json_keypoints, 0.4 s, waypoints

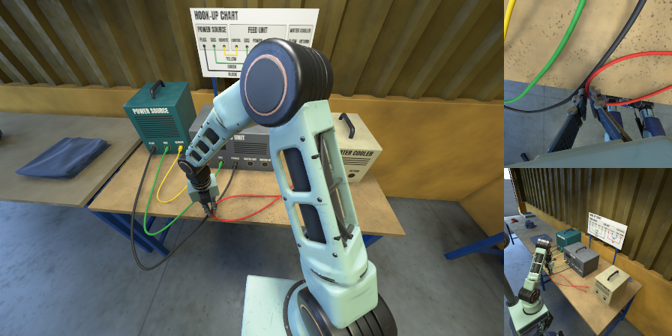R 332 342 46, 0 0 -100, 42 -91 0, 8. Base. Camera 0 142 662, 69 7 -72, 10 -100 0
{"arm": {"points": [331.8, 342.3, 165.8, 325.7, 354.6, 45.7, 337.6, 329.3, 45.8]}, "base": [0.0, 0.0, 0.000]}

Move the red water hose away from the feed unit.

{"arm": {"points": [331.4, 342.7, 165.5, 320.5, 365.1, 45.4, 341.8, 319.7, 45.5]}, "base": [0.0, 0.2, 0.000]}
